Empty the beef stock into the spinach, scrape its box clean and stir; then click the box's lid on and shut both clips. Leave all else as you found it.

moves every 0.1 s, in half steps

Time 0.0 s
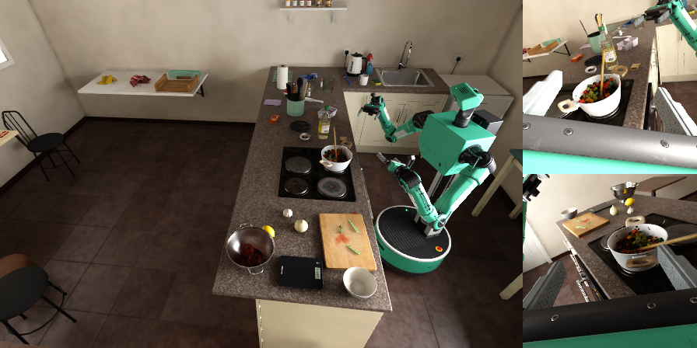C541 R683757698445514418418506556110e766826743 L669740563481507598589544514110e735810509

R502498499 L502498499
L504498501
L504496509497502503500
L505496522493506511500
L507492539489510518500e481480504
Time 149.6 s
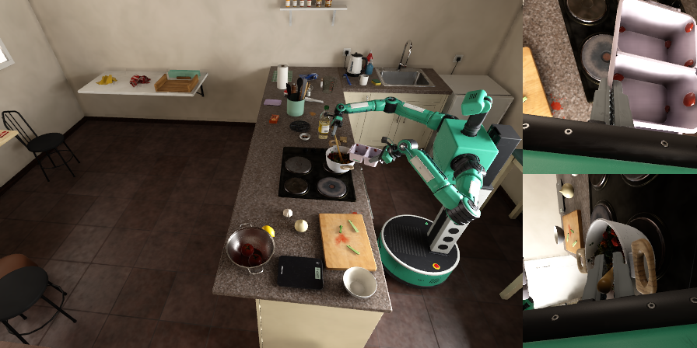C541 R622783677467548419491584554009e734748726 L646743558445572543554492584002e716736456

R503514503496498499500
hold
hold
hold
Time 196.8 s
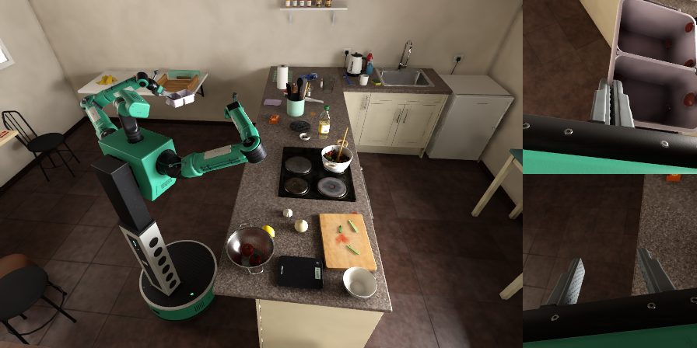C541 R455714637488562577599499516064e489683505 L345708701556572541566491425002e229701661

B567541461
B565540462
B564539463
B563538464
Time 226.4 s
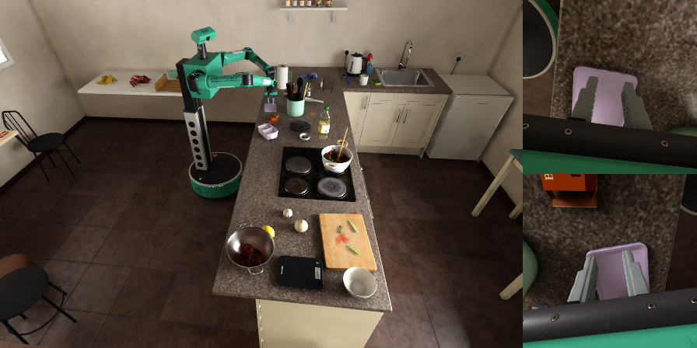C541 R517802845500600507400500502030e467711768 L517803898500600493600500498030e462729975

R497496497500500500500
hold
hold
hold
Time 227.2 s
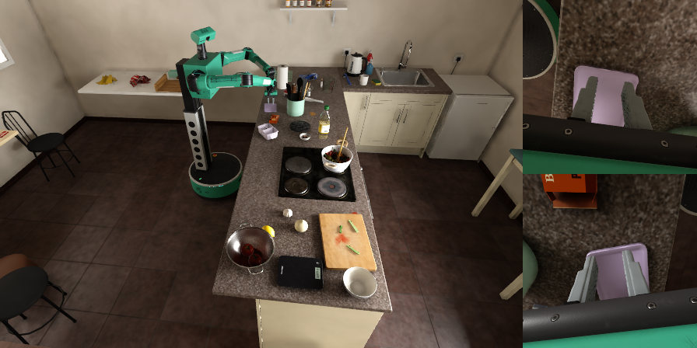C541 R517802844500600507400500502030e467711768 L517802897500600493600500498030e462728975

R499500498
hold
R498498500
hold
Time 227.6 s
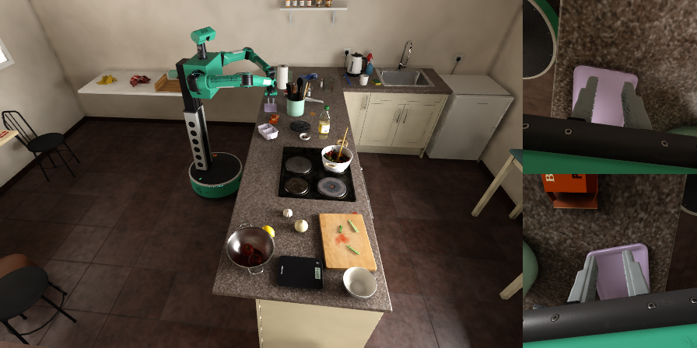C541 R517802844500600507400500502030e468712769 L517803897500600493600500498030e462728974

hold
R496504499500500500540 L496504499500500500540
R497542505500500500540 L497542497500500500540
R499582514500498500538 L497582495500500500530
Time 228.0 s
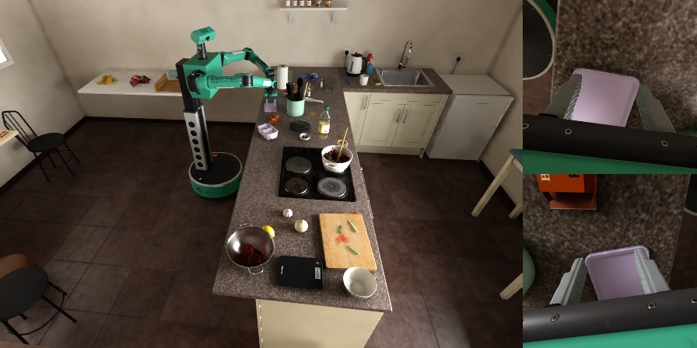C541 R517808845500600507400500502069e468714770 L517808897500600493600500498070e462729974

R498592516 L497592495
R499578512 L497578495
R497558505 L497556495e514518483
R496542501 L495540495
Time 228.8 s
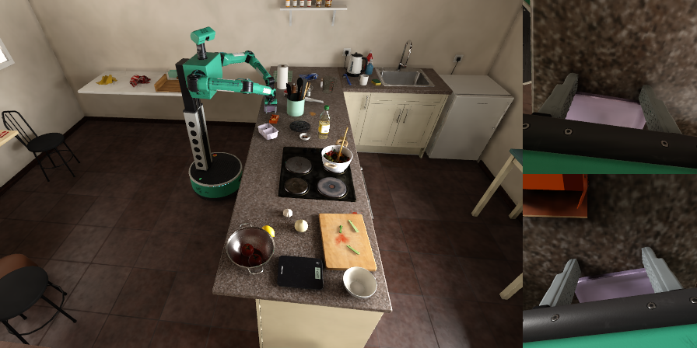C541 R517825848500600507400500501075e467728776 L517824896500600493600499498074e465735970

hold
R500500500
R502502500
hold
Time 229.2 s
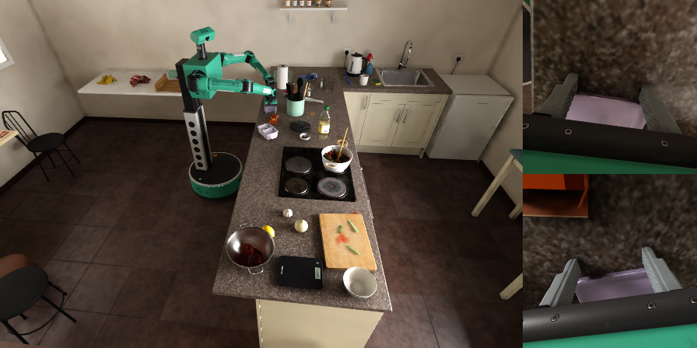C541 R517825848500600506400500501074e467728777 L517824896500600493600499498074e465735970

hold
hold
hold
R499500506 L497504495
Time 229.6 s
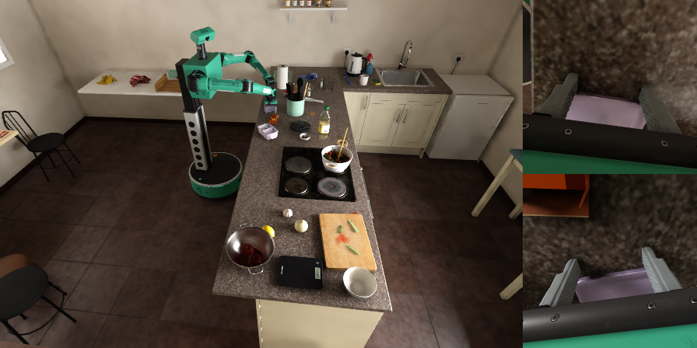C541 R517825848500600506400500501074e467728777 L517824896500600493600499498074e465735970

R498498510 L498500493
R497496514502500499500 L497498489
R497498512 L496498485
R496498507 L496498483
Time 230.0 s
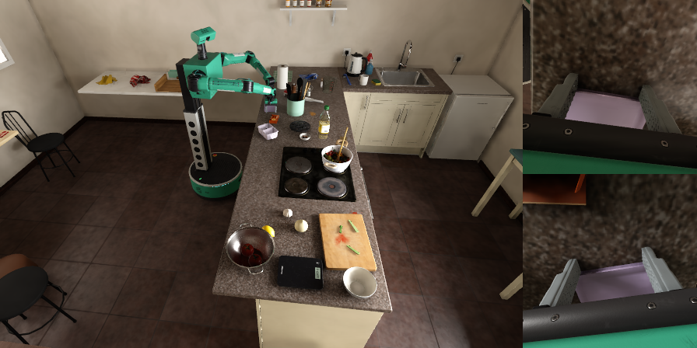C541 R517825850500600507400500501075e468728778 L517824895500600493600500498074e466736970

R496498507 L496498483
hold
hold
hold
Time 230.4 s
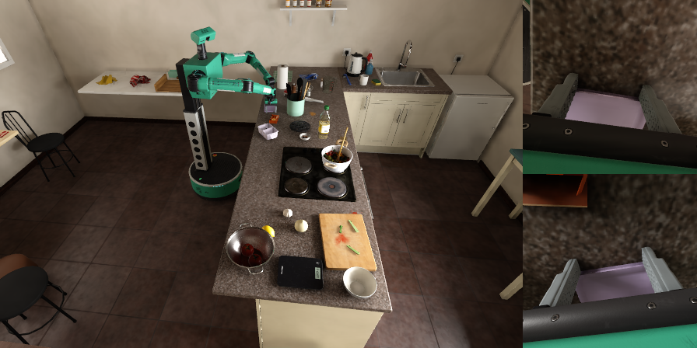C541 R517825850500600506400500501075e467728779 L517824895500600494600500498074e466736969

hold
hold
hold
R495474511 L495476486
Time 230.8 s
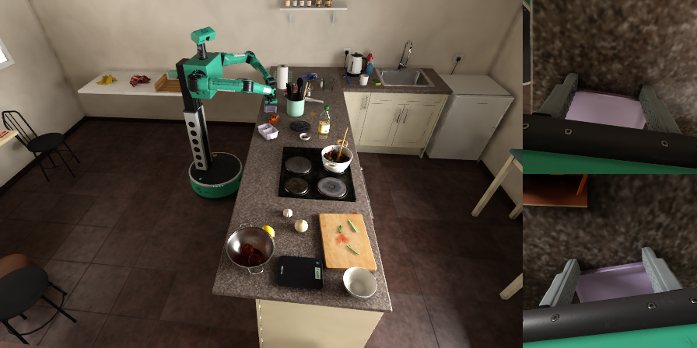C541 R517825850500600505400500501075e467728779 L517824895500600494600500498074e466736969

R495452511e504472501 L495452486
R495438511e503460497 L497438487
R493438511 L495438486
R495438511 L497438487
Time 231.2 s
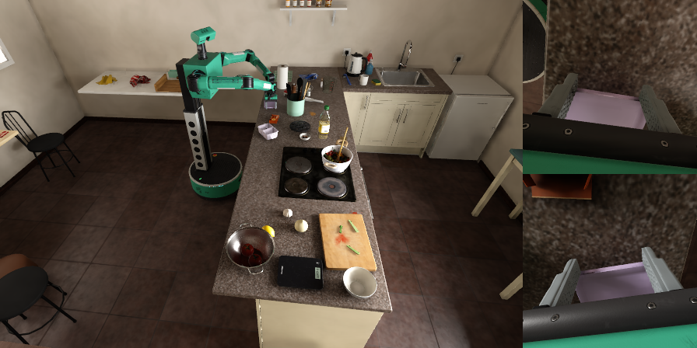C541 R517814850500600505400500501075e468720777 L517813895500600494600500498074e465732971

R495442511 L497440487
R495464511 L497460487
R495484511
hold
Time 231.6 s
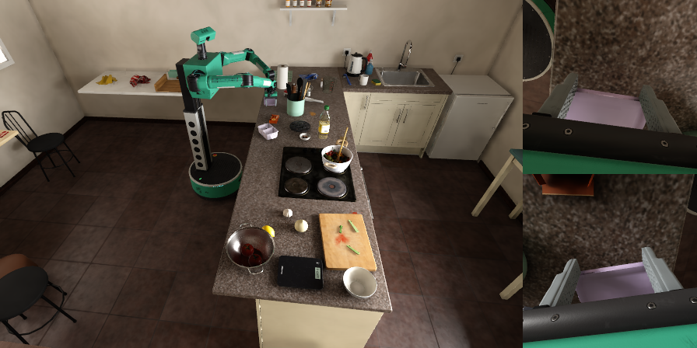C541 R517808850500600505400500501075e468715776 L517807895500600494600500498074e464730972

hold
hold
L495494486
hold
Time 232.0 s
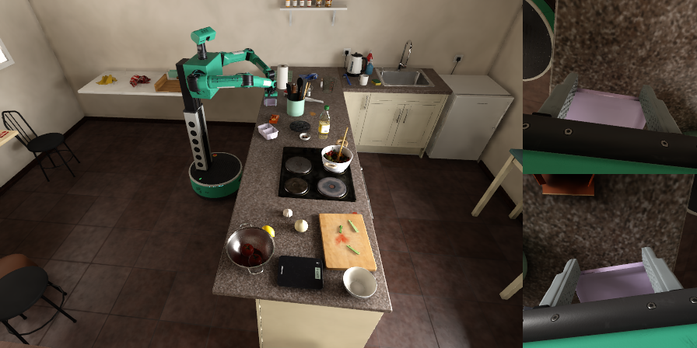C541 R517808850500600505400500501075e468715776 L517807895500600494600500498074e464730972

R493492502504498499500 L493492478
R489480469504494499500 L483480444496496499500
R483468434504490499500 L471466409496490499500
R479460415504488499500 L465458389496488499500e549496450
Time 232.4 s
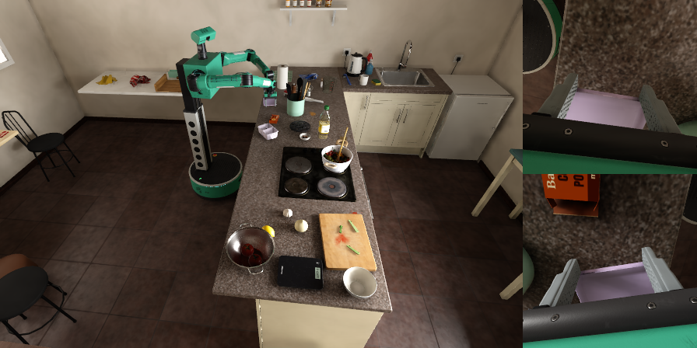C541 R516804840500600505400500496075e467712768 L513803884500600495600500503075e468731969

R478460412506488501500 L464458384496488499500e553498441
R480464413506486501500 L468460385496488499500e555502435
R483470416504486501500 L471468388496488499500e554508429
R488476415504486501500 L476472385494488499500e554508422
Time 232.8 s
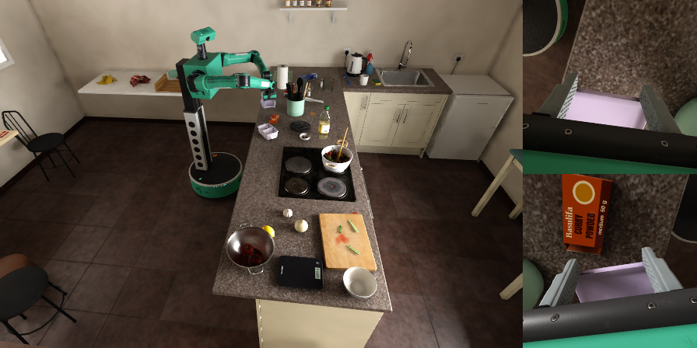C541 R514798819500600505401501487075e463705749 L507797863500600496599500512075e478730957

R491480411503486503500 L481476382494486499500e554506412
R491484409503486503500 L483478381494486499500
R493488408503486503500 L484482379494486499500
R495490408506484501500 L488486378495486497500
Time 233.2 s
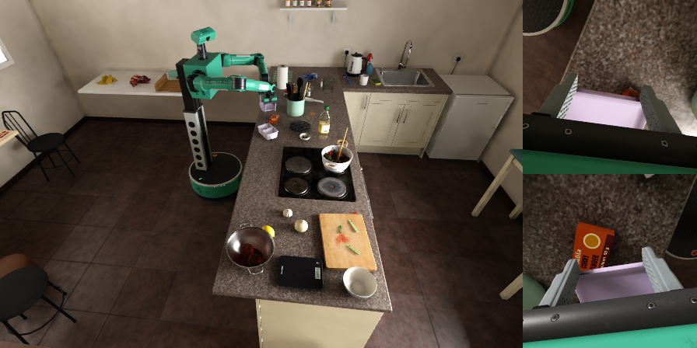C541 R514795797499600505402501478075e457703733 L503794841500600495598501521075e488732939

R497492409506484501500 L490488378495486497500
R497494409503486503500 L490488378495486497500
R497496409503484503500 L492490379495484497500e526502391
R499496411503484503500 L494492379495484497500
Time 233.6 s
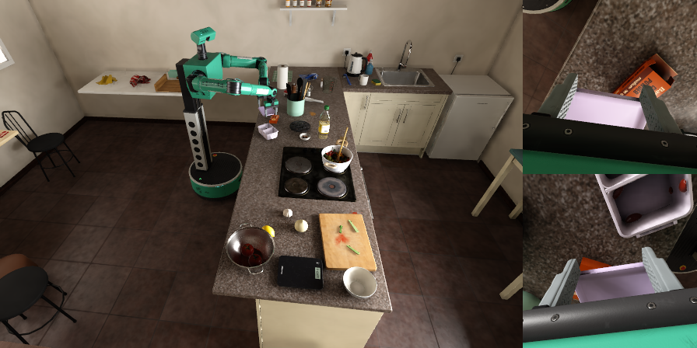C541 R516794776499600505405501469075e449703720 L500794819501600496595501530075e495733917

R499498411503484503500 L494492379495484497500
R499498411503484503500 L494490379495484497500
R498498413503484503500e473508467 L496490380495484497500
R498498413503484503500e476508472 L498492382493484496500
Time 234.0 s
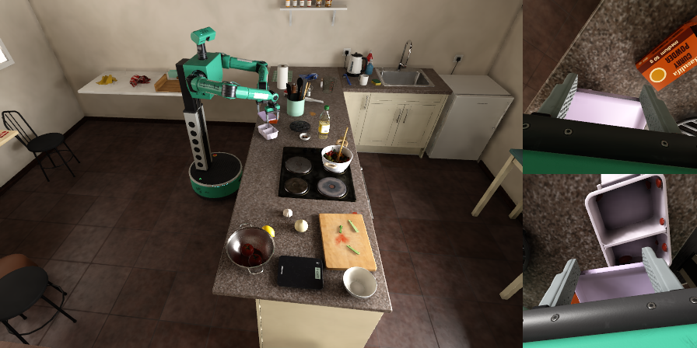C541 R518793754499600505408501460075e442705710 L498793796501600497592501539075e497734894

R498498415503484503500 L498492382493484494500
R496498413503484503500 L498492382495484495500
R496500423503486505500 L499490393495486497500e478496396
R491502459503490505500 L502492431495490497500
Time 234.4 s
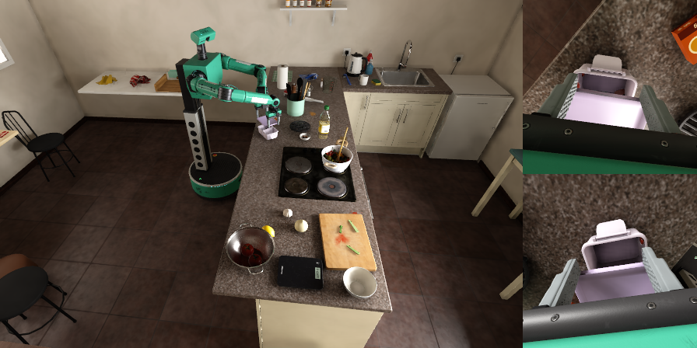C541 R519793735498600505412501452075e436706704 L496793774501600497589501547075e493735872

R491500496
L509492496493496494500
hold
hold
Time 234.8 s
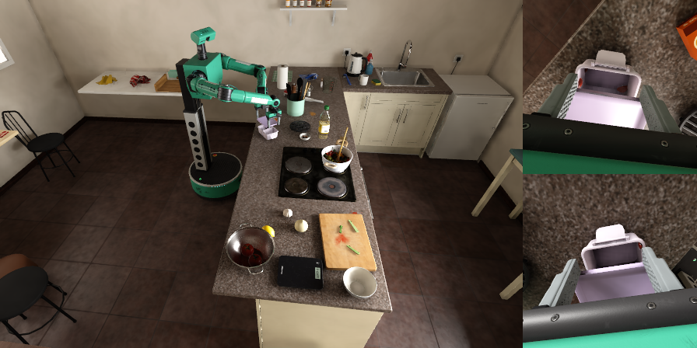C541 R519793734499600505412501452075e435707704 L496793774501600496588501547075e492734869

hold
hold
R488502516
R489508518503496505500 L507498496
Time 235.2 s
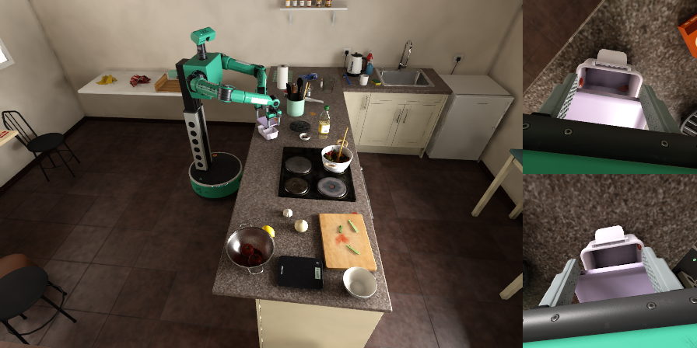C541 R519793734499600505412501452075e435707704 L496793773502600496588501547075e492734869

R490530522505494505500 L509520498497494497500
R494554523505492505500 L508542500499492498500
R496566524507492506500 L510554500499492498500
R494564523 L511552498499494498500
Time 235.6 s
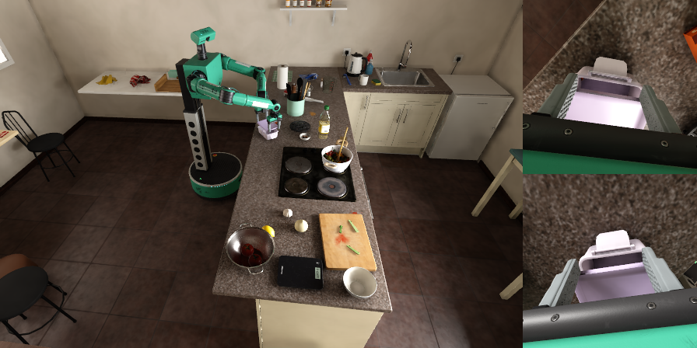C541 R520804735498600507414501450075e438712705 L496802774501600498587501549075e491739869

R491552520505494505500 L509542498
R489536518 L507528498
R488520518 L507514496
L507502496
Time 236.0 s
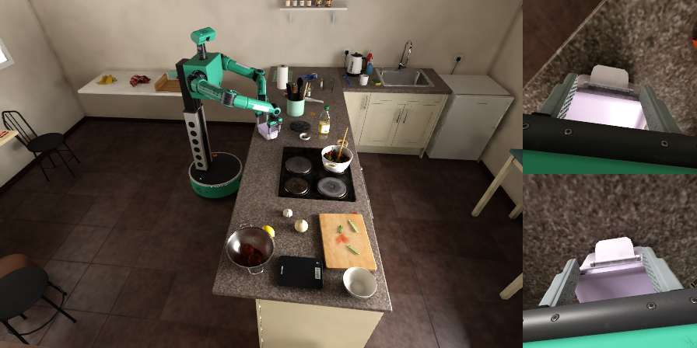C541 R520810736497600507414501449075e439717707 L496809774500600498587501550075e490743868

hold
hold
hold
hold
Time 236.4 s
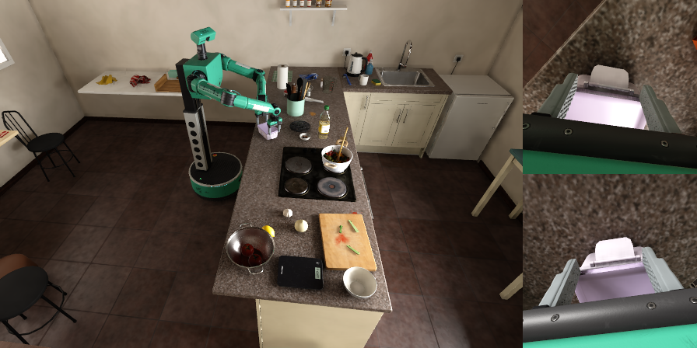C541 R520810736497600507414501449075e439717707 L496809774500600498587501550075e490743868

hold
hold
hold
hold
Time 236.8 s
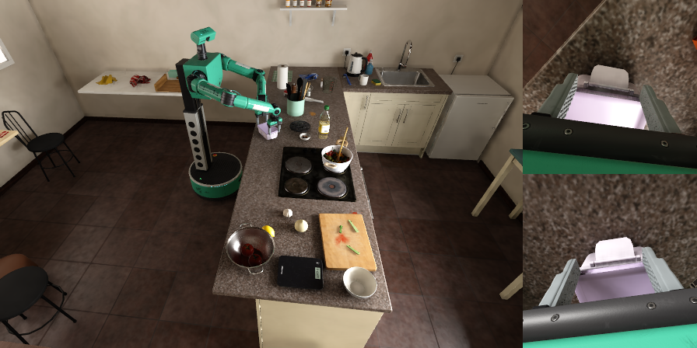C541 R520810736498600507414501449075e439717707 L496809774500600498587501550075e490743868

hold
hold
hold
hold
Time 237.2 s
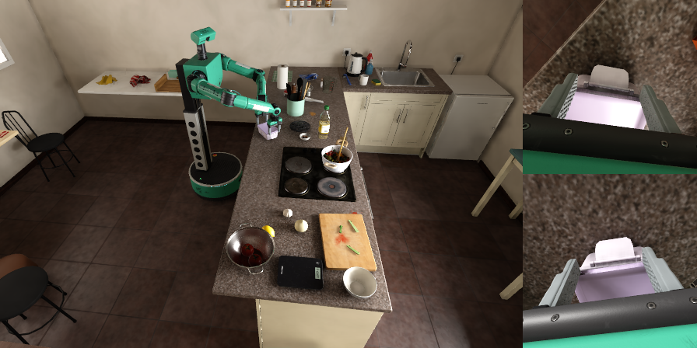C541 R520810736498600507414501449075e439717707 L496809774500600498587501550075e490743868

hold
hold
hold
hold
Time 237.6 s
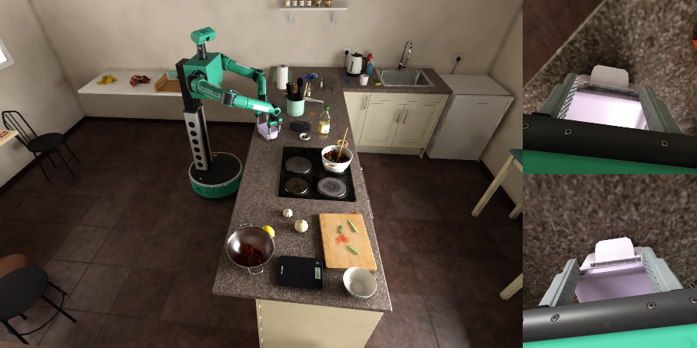C541 R520810736498600507414501449075e439717707 L496809774500600498587501550075e490743868

hold
hold
hold
hold
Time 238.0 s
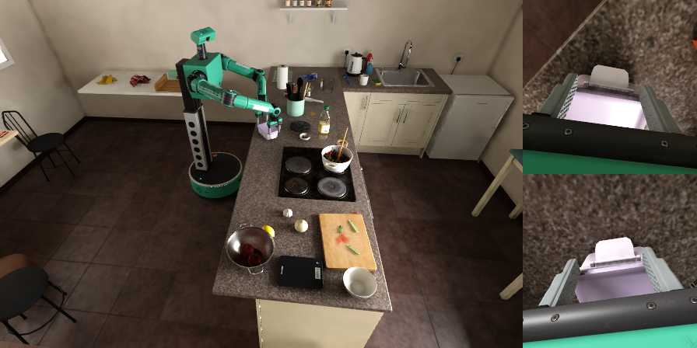C541 R520810736498600507414501449075e439717707 L496809774500600498587501550075e490743868

hold
hold
hold
hold
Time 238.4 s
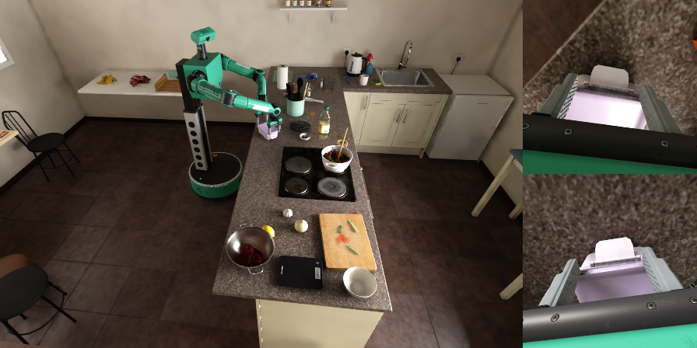C541 R520810736498600507414501449075e439717707 L496809774500600498587501550075e490743868

hold
hold
hold
hold
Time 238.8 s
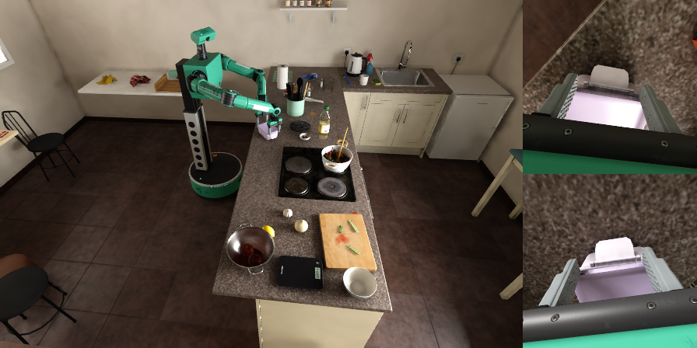C541 R520810736498600507414501449075e439717707 L496809774500600498587501550075e490743868

hold
hold
hold
hold
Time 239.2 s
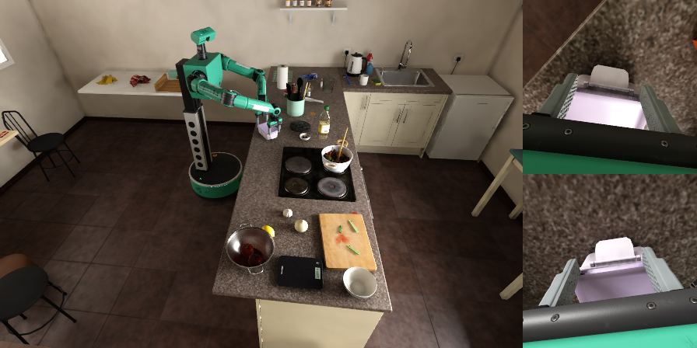C541 R520810736498600507414501449075e439717707 L496809774500600498587501550075e490743868

hold
hold
hold
hold
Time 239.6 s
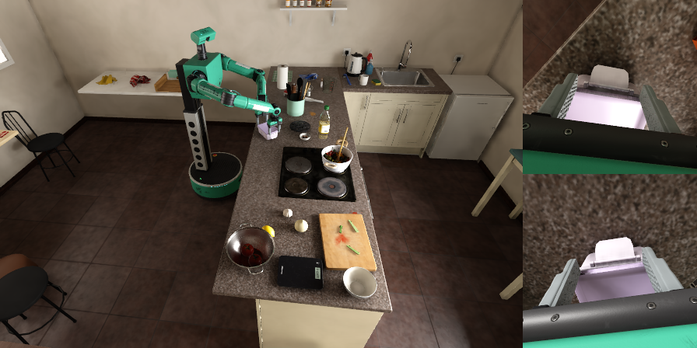C541 R520810736498600507414501449075e439717707 L496809774500600498587501550075e490743868

hold
hold
hold
hold
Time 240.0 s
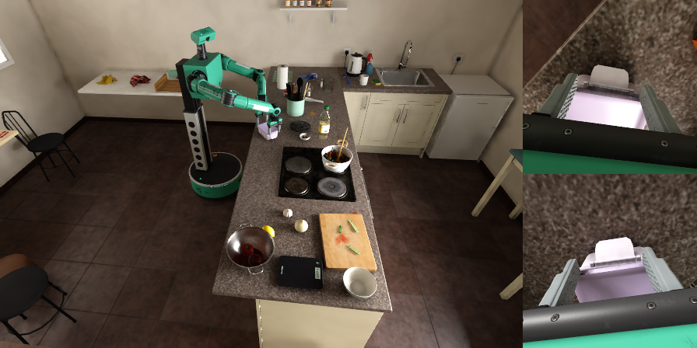C541 R520810736498600507414501449075e439717707 L496809774500600498587501550075e490743868

hold
hold
hold
hold
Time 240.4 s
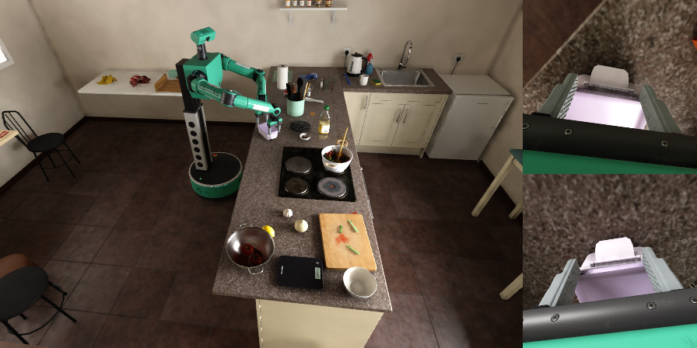C541 R520810736498600507414501449075e439717707 L496809774500600498587501550075e490743868

hold
hold
hold
R489502518 L509496496495496495500
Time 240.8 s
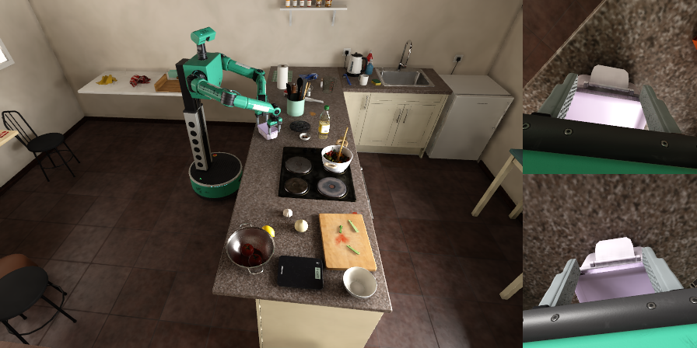C541 R520810736498600507414501449075e439717707 L496809774500600498587501550075e490743868

R491506519 L509500498
R489510518 L509504498
R489512518 L507506496
R488512516 L507506496e498500491
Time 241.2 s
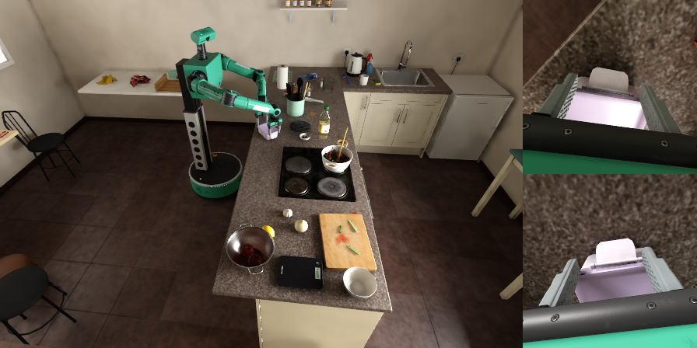C541 R521812736498600507414501449075e440718707 L496811775500600498586501550075e490744869

R488512516 L507506496e499496494
R490512516 L509508496e498504493
R490516516 L509512496e496512493
R490516516 Le497506495
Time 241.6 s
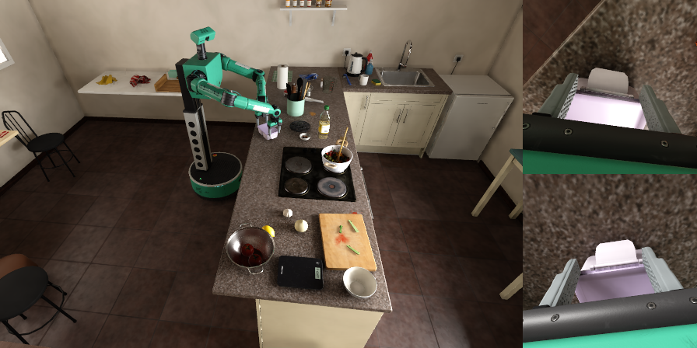C541 R520813736497600506414501449074e440719708 L496812775501600497586500550074e490744869

L508506494
L508506494
hold
hold
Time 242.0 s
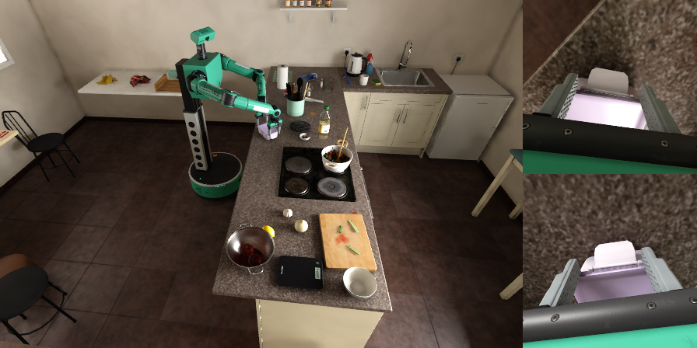C541 R520813736497600507414501448074e440719708 L496812775501600497586500551074e490744868

hold
hold
R490504516 L508498494
R490496516 L508492494
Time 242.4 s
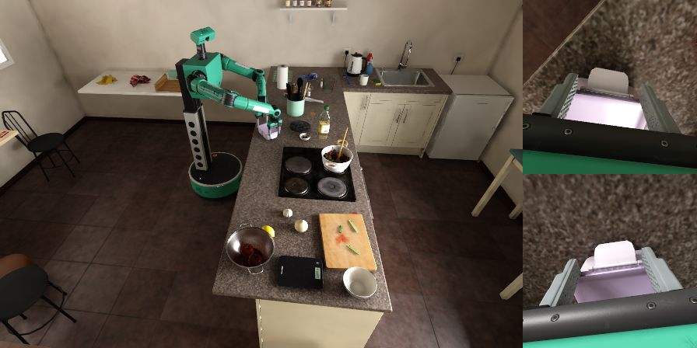C541 R520813736497600507414501448074e440719708 L496812775501600498586500550074e490744868

R490490516 L508486494
R489484518 L507480496
L505480497
hold
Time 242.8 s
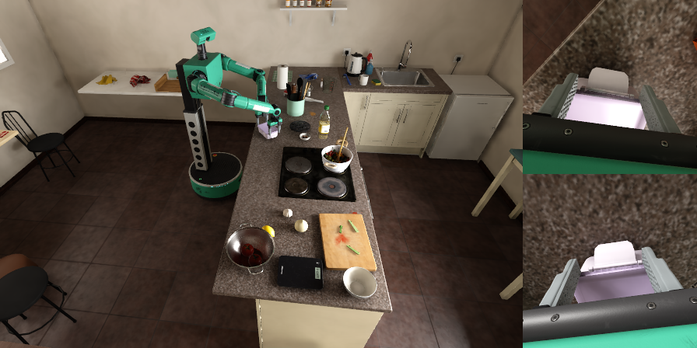C541 R520811736497600507414501448074e440718707 L496810775501600498586500551074e490743869

hold
hold
hold
R490498516
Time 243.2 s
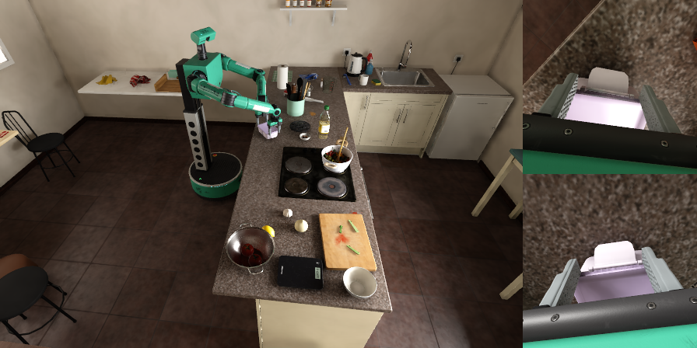C541 R520812736497600507414501448074e440718707 L496810775501600498586500550074e490743869

hold
R490500516 L507496496
R490510516 L507504496
R490518514 L505510497
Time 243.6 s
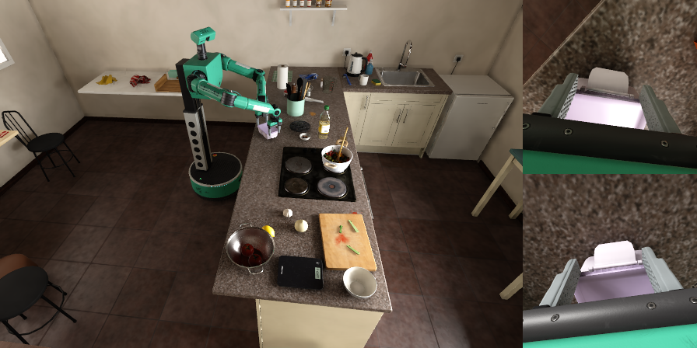C541 R520813736497600507414501449074e440718707 L496811775501600498586500550074e490743869

R493512511 L497504503493502496500
R495500505501500502500 L492490508493504494500
R499496498500502502500 L492472506495504497500
R502494490498504500500 L501462494493502496500
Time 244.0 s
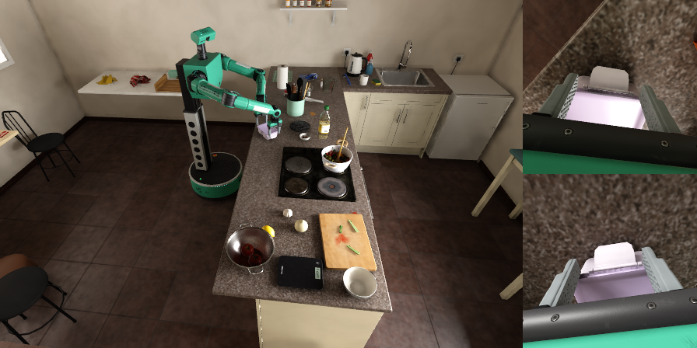C541 R520813736496600507414500449075e440719708 L495808775503600494587500549074e491743871

R503492488 L520470468484500490500
R503498486500502500494 L532486446475500486500
R506514485507502504500 L536498437471500485500
R505530489516500510500 L532506442475500486500
